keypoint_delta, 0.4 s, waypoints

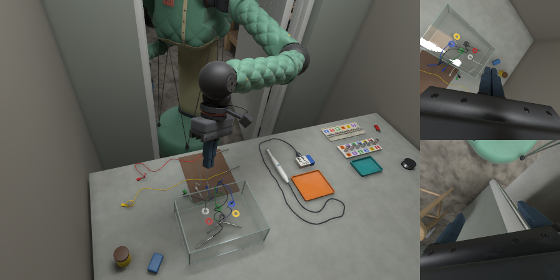R -343 1004 1344, 4 99 -16, 97 -8 -22, 110. L 30 544 439, -4 89 -45, -68 -35 -64, 1. Camera 1678, 5 72 69, 100 -6 0

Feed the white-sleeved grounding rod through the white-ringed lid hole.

R500500500500500500500500500 L499499500496498498502501504
